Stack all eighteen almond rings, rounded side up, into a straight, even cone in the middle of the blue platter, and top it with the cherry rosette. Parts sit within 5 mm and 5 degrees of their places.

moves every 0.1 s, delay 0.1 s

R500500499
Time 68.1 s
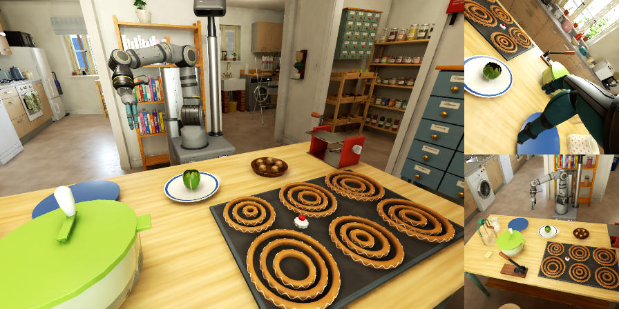C524 R415547423500600500539500408081t513490603i518589604m503590605e445495511

R500498499
R500492499e500492500
R500484499e500483500
R500475499e500476500
R500470499e500475500
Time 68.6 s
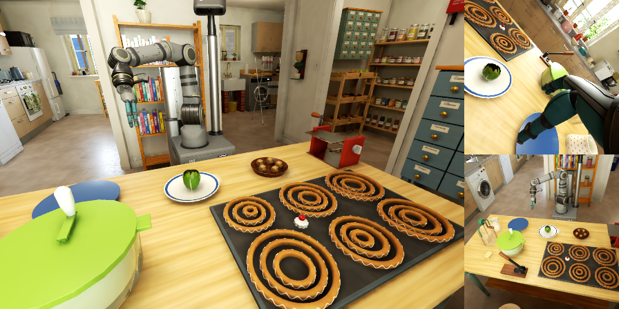C524 R415544423500600500539500408081t513490603i518589604m503590605e445493511

R500469499e500475500
R500473500e500475500
R500475500e500475500
R500476499e500475500
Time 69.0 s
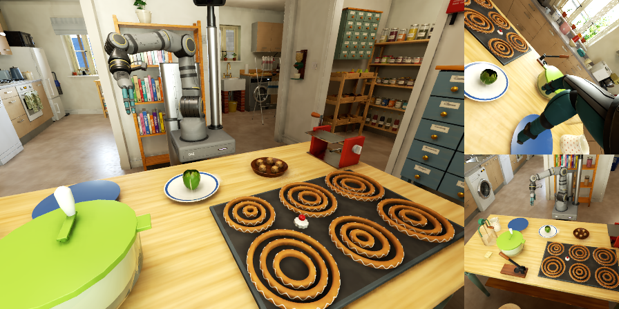C524 R415535423500600500539500408081t513490603i518589604m503590605e445484511

R500476499e500475500
R500476499e500475500
R500476499e500475500
R500478499e500475500
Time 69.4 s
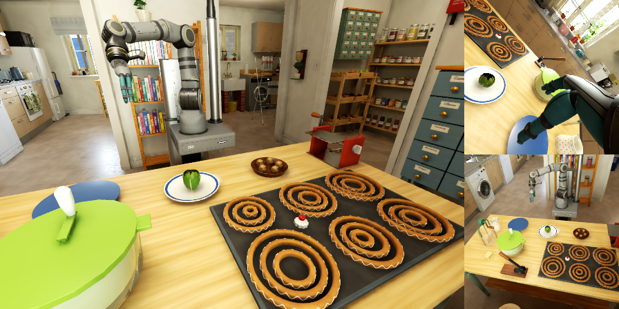C524 R415525423500600500539500408081t513490603i518589604m503590605e445475511

R500485499e500478500
hold
hold
hold
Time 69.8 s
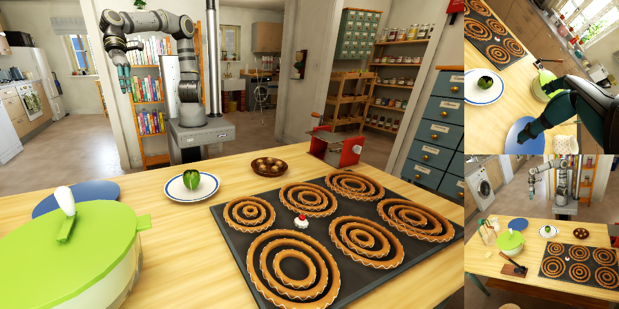C524 R415519423500600500539500408081t513490603i518589604m503590605e445467511

hold
hold
hold
B503506500
B510519500
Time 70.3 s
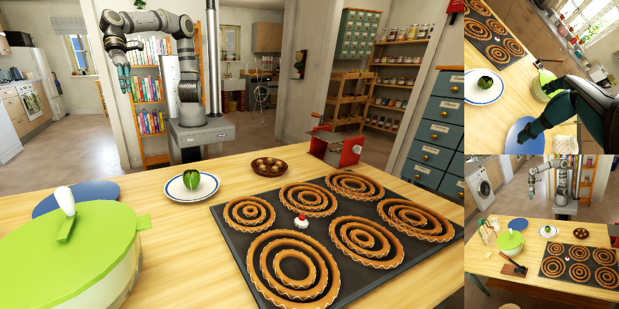C524 R415519423500600500539500408081t513490603i518589604m503590605e445467511

R503499499 B518533501
B522542501
B522543501
B519535501
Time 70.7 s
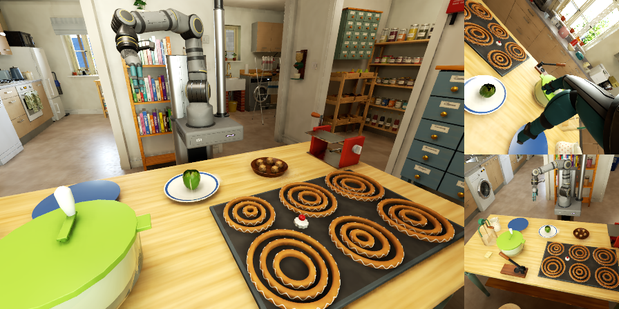C524 R428519422500600500539500408081t513490603i518589604m503590605e458467510

B512521501
hold
hold
hold
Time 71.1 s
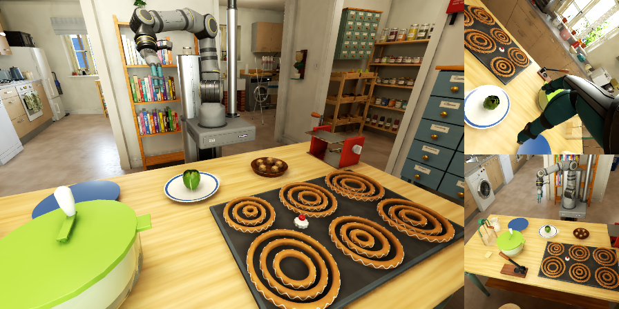C524 R440519421500600500539500408081t513490603i518589604m503590605e469467509

hold
hold
hold
hold
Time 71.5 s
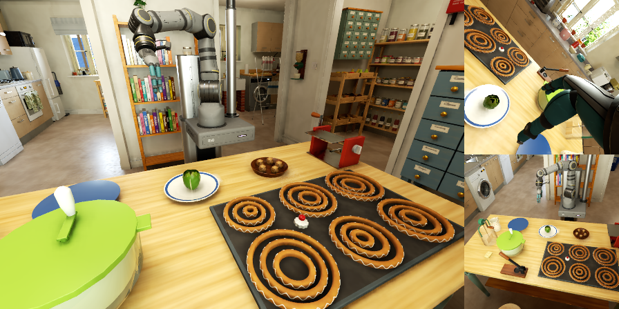C524 R439519421500600500539500408081t513490603i518589604m503590605e469467509

R503502497t500505501i500495501m500494500
R508504493500501500500t500511501i500489501m500489500
R515509488500502500500t500511501i500487501m500488500
R522513483500502500500t500512500i500489500m500488500
R530518476500503500500t500511500i500489500m500488500
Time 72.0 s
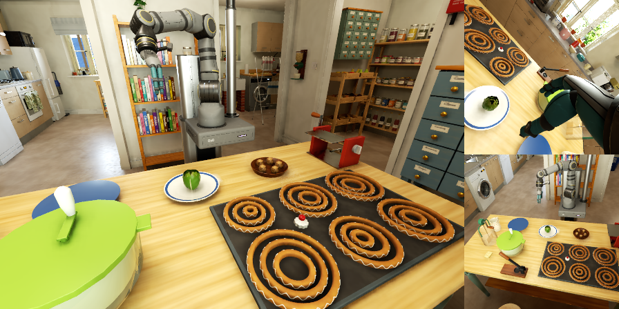C524 R442520419500600500538500407068t513499605i518579606m503580605e469467509

R537522471500504500500t500512500i500489500m500488500
R542526467500505500500t500512500i500489500m500488500
R544529465500505500500t500511500i500488500m500488500
R545530465500505500500t500510500i500494500m500495500
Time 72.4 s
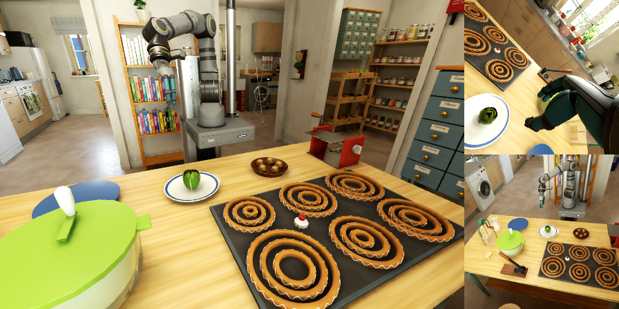C524 R454528410500600500534500406041t513512605i518565606m503566605e470467505

R545531465499505500500t500503500i500494500m500495500
R545532465499505500500t500503500m500497500
R544533465499505500500t500502499i500496499m500498499
R544534465500505500500t501512497i500492497m500496498
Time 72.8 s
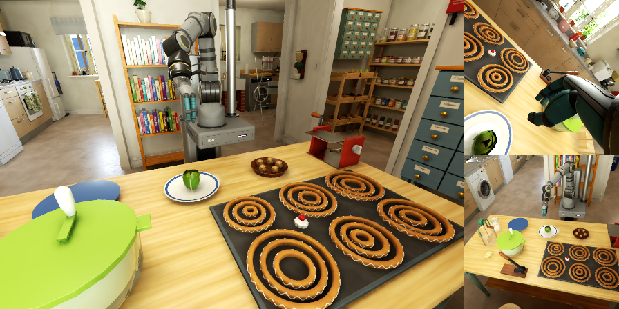C524 R468537399500600500528500404026t513520605i518558606m503559605e472467495

R544534466499505500500t500502500i500499500m500499500
R544535467499505500500t500507499i500496499m500497500
R543535467499505500500t501510497i500494498m500496499
R542536467500505500500t500497501i500503501m500501501
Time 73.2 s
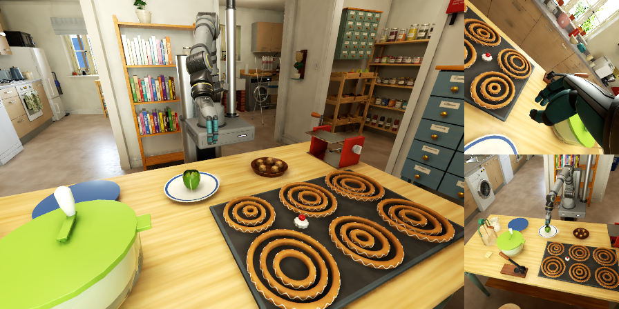C524 R486551386500600500522501402016t513526604i518553605m503556605e477470481

R542537467499505500500m500502501
R542537467499505500500
R541537467499505500500
R541538467499505500500i500501500
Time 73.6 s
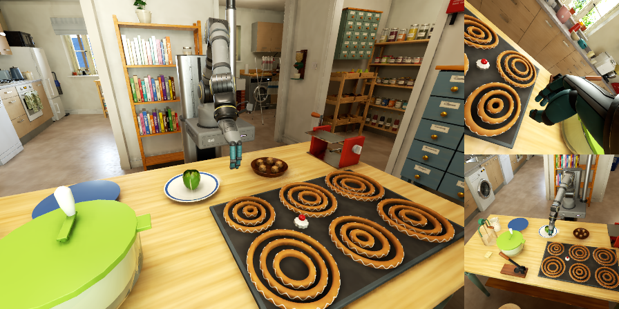C524 R500563376500600501516501401017t513525604i518555605m503556605e487478467

R540539468499504500500
R540540468499504500500
R538539469499504500500
R534537473499504500500
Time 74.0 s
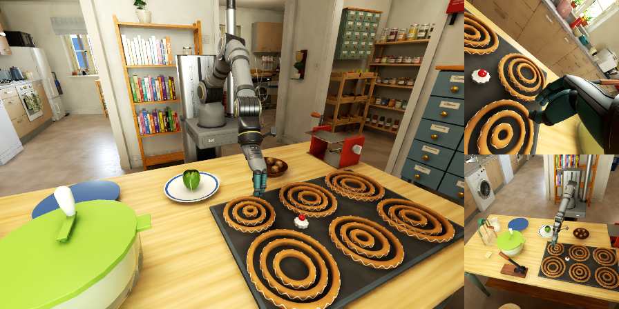C524 R515576364500600501511501401021t513523605i518556606m503556605e500493456

R528533478499504500500
R519525484
R512518490
R506509495
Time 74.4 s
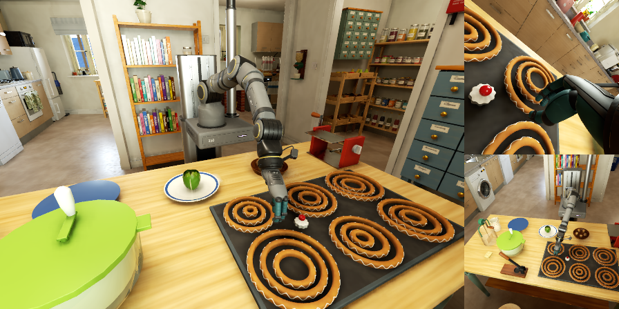C524 R527591355499600501505501400021t513523605i518556605m503556605e508510450

hold
hold
hold
hold
hold
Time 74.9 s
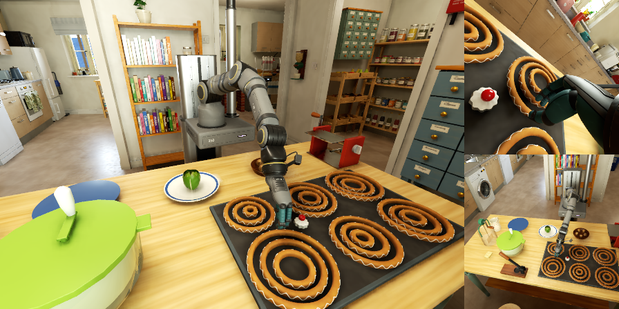C524 R529593354500600500505500400021t513523605i518556605m503556605e508513449

R499499500
R498499500
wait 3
R501508501
R502517501500500499500
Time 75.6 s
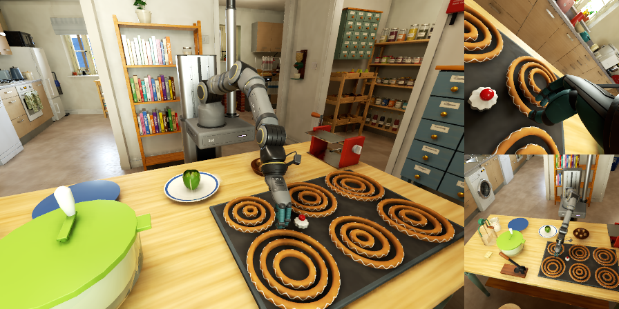C524 R529593354500600500505500400021t513523605i518556605m503556605e508513449

R502522501
R500519501
R499512501
R499507501
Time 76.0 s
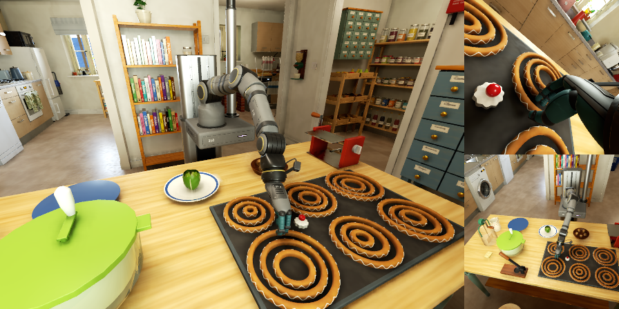C524 R529599354500600500505500400021t513523605i518556605m503556605e509517448

R500504501
R500504502
R500505502
R499505501
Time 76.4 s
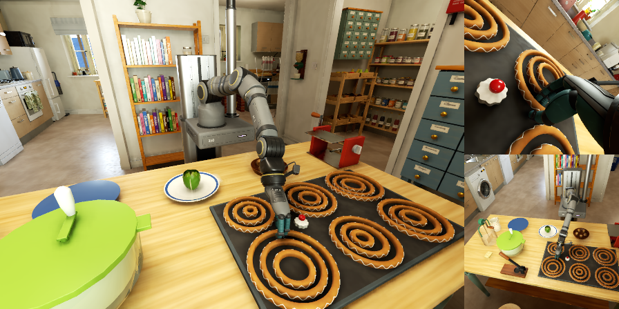C524 R529602354500600500505500400021t513523605i518556605m503556605e509518448

hold
hold
hold
Rt500506500i500494500m500495500
hold
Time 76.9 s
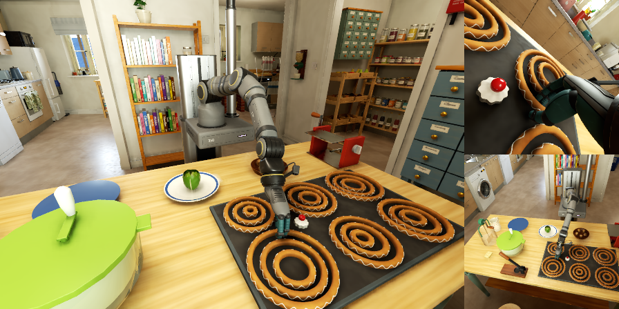C524 R529602355501600500505500400021t513523605i518556605m503556605e509518448

Rm500500499
Rt501508498i500497499m500499499
Rt501514495i500494497m500497498
Rt502523492i499488495m500492498
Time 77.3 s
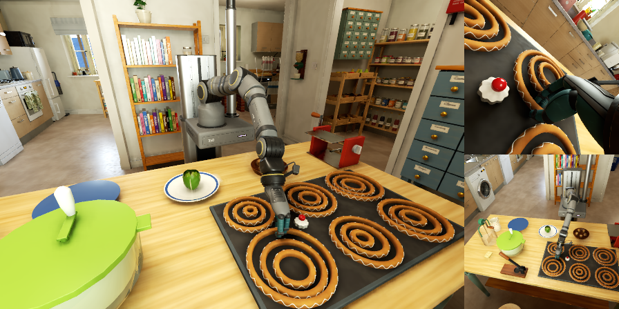C524 R529602355501600500505500400014t513526605i518550605m503553605e509518448

Rt502520493
Ri499488496
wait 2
Rt501517494i500489496
hold
Rt501515494i500491496
Rt501514495m500496498
R499500500t501513496i499492497
R498494500500501501500t501514495i499491497
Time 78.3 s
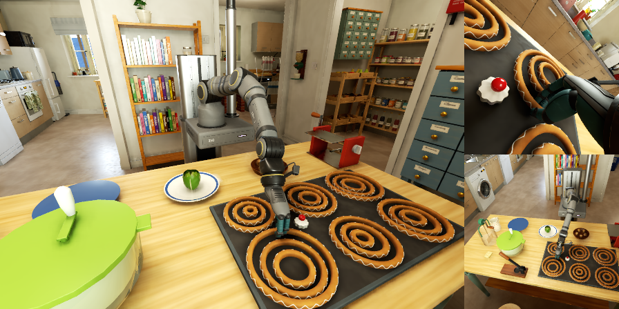C524 R529602355501600500505500400009t513528604i518549605m503551605e509518448

R498489499t501516494i499490496m501495498
R499485497
R500487491
R500491483
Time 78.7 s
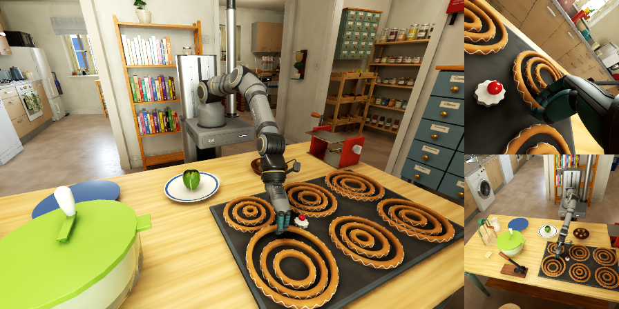C524 R529599354500600500504500400009t513529604i517549605m504551605e509516448

R500496477
R500499475
R500502481i500489496m500493497
R500504489
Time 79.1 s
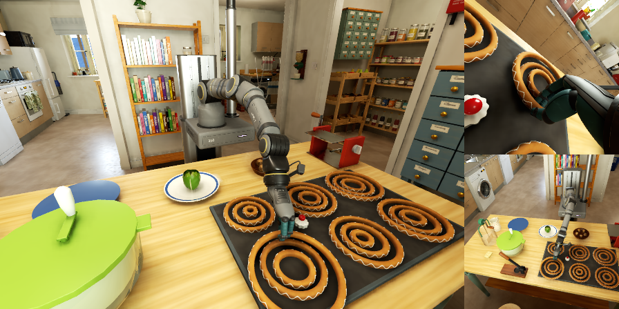C524 R529597346499600500504500400009t513529604i517550605m504551605e506524444

R500504496t501508498i500494498m500497499
Rt499500500i499500500m501500500
Rt500499500i499501500m500501500
Rt500499500i500502500m500502500
Rt500499500i500502500m500502500
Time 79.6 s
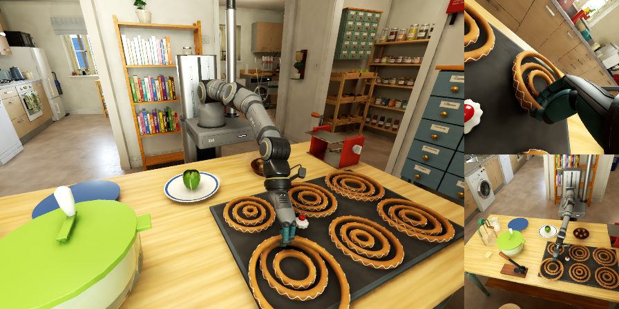C524 R530598345500600500504500400012t512527604i517551605m504552605e503530443

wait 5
R499500500
R499501500
R499502500t500504500i501496500m499495500
hold
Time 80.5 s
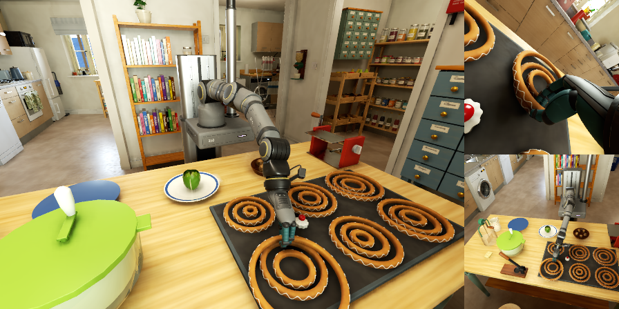C524 R530599345500600500504500400014t512526604i517553605m504554605e504530443

Rt500499500i500495500m499495500
Rt501503499i500498499m500499499
Rt501511496i499494497m500497498
Rt502520493i499491496m500496497
Rt502521492i499489496m500494497
Rt502519493
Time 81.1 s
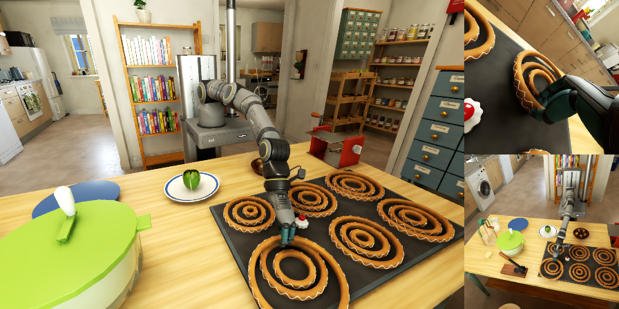C524 R529599345500600500504500400009t512528604i517549605m503551605e503530443

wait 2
R500496500499500500500
R500491500498500500500
R500485500497500500500
R499479501496500500500
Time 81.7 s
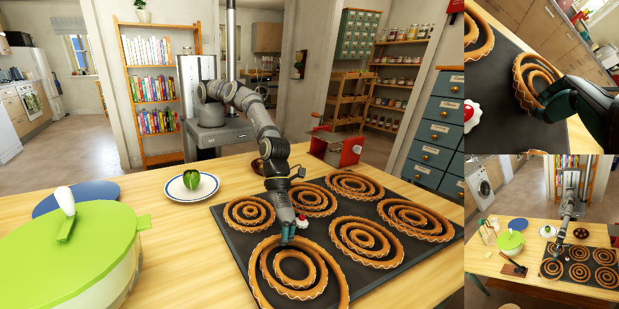C524 R530598345500600499504499400009t512529604i517550605m503551605e504528443

R498473502494500500500
R496468504493501500500
R492466509494502500500
R486466514495504500500
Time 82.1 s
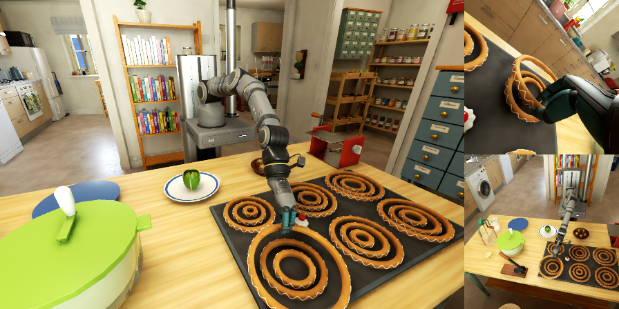C524 R529588345500600492504492400009t512529604i517550605m503552605e507518446

R479467521497507500500
R473468526498509500500
R466467530499511500500
R462465532500512500500t501517494i500487495m501492497
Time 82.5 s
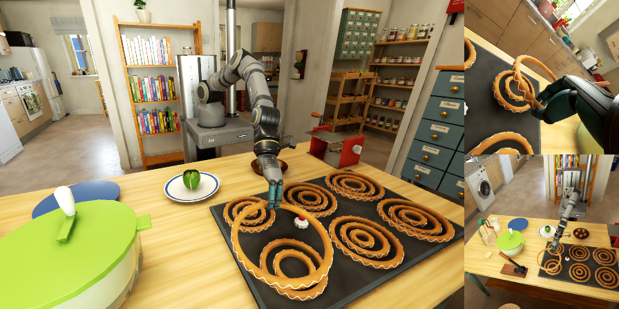C524 R523578351500599488497488401009t512529604i517550605m503552605e509503454

R459463533500513501500
R457461534500513501500
R456461533499514501500
R455462531499514501500
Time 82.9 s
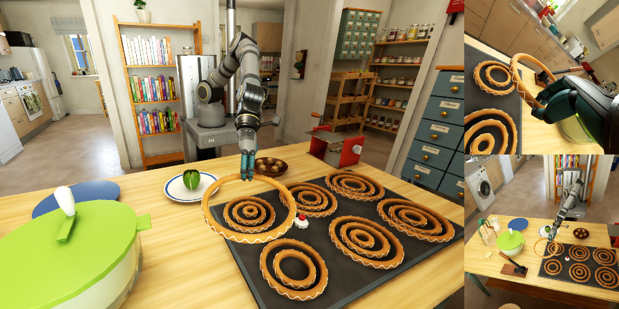C524 R506563365497599487480487403009t512529604i518550605m504552606e509489466

R455466528499514501500
R455472526500513501500e498485526
R453481525500514501500
R450489525499515501500
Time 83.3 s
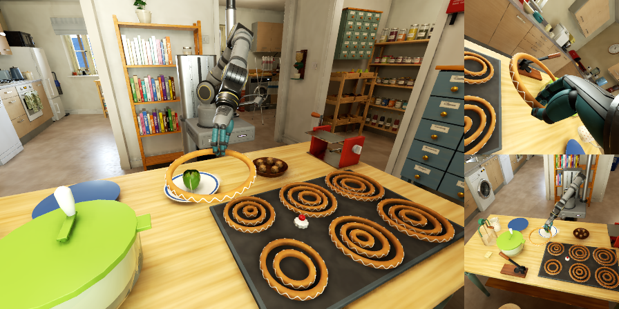C524 R490552375495599486464485408009t512529604i518550605m504552606e507481478

R445495525499516501500
R441498524499517501500
R438500522499518501500
R437501520499518502500
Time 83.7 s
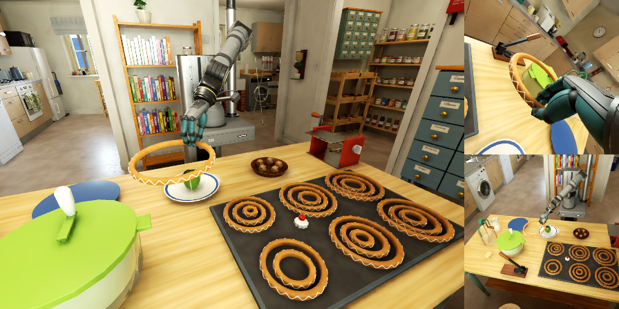C524 R473550383492599486449484415009t512529604i518550605m504552606e506478483

R436501517499518502500t503517494m500491496
R435502515499517502500
R434503512499517501500
R434504509499517501500
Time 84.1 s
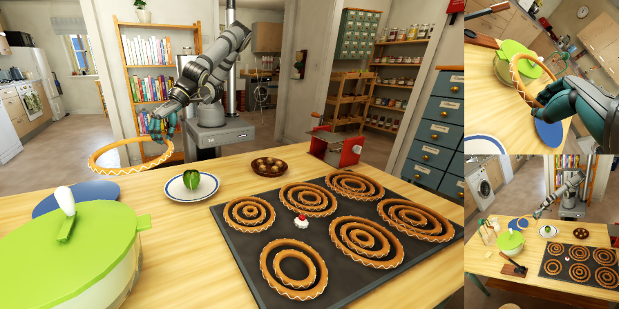C524 R447551390488598487430482430009t512529604i518550605m504552606e505479480

R434505506499518502500
R435507503499518502500
R435509500499517502500
R435510498499516502500
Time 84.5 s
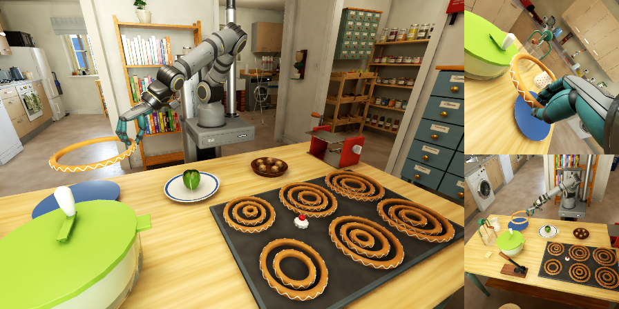C524 R423553392484598490417481448009t512529604i518550605m504552606e500481469

R435511495499516502500
R436511493500516502500
R438511490499515501500
R442511489499514501500
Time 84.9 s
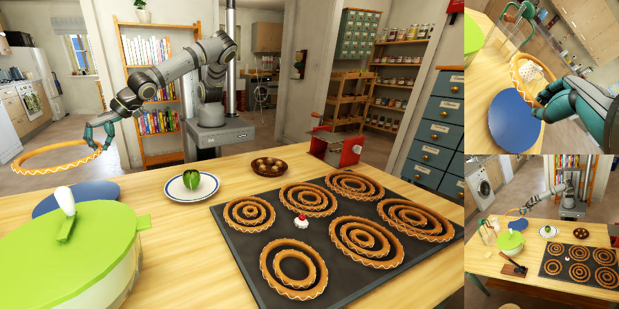C524 R399557390480598493408479465009t512529604i518550605m504552606e490489454

R448510489499512502500
R456509489499511502500
R464507490499508502500
R471505491499507501500
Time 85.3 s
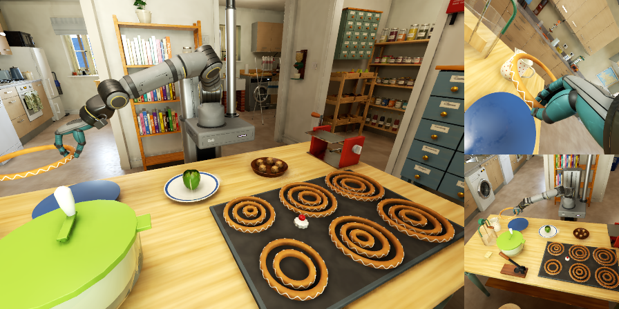C524 R381561386479598496404478480009t512529604i518550605m504552606e477501443

R479504494500505501500t504517494
R486503496500503501500
R493501497
hold
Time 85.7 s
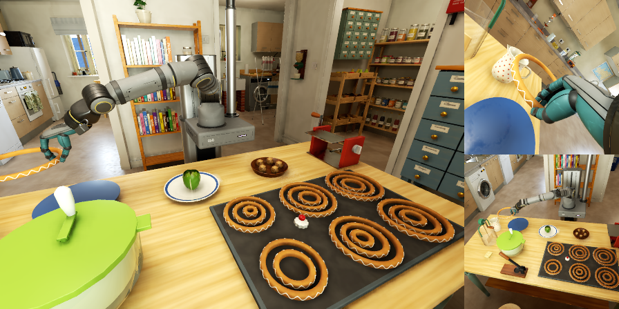C524 R373563384478597497404478486009t513529604i518550605m504552606e469508440

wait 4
R501499500
hold
hold
R501499500t502517494
hold
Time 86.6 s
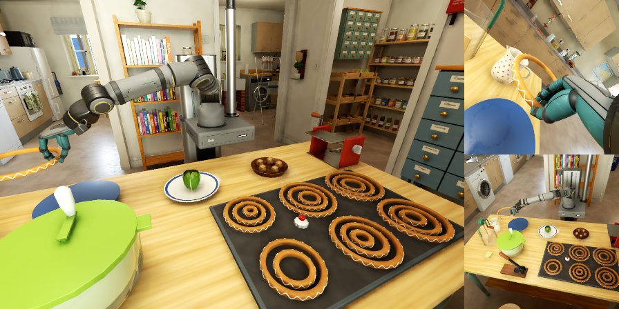C524 R373563384478597497404477486009t513529604i518550605m504551606e469508440

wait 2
B500504500
B500517500
B500533500
R504497501 B499545500
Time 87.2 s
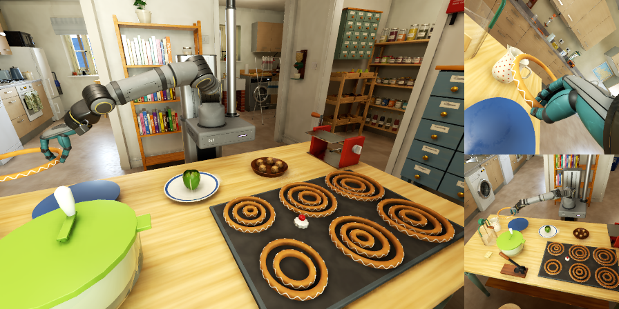C524 R374563384478597497404478486009t513529604i518550605m504551606e471508441

B499549499
B500543499
B500529500
B500513500
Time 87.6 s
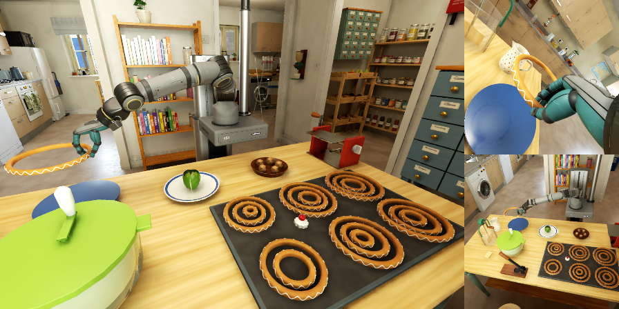C524 R393562393477597497404477486009t513529604i518550605m504551606e488508448

hold
hold
Rt501516494
hold
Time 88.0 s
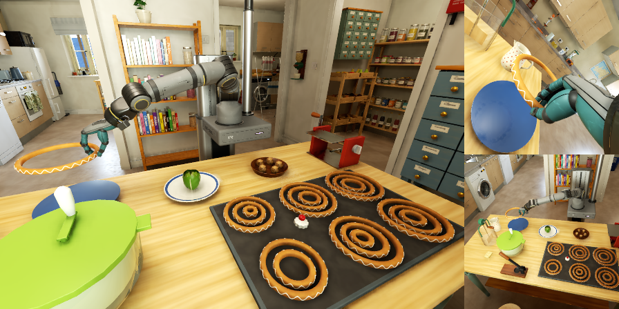C524 R395563394478597497404477486009t513529604i518550605m504551606e491508450

hold
hold
R500503500
R500506500
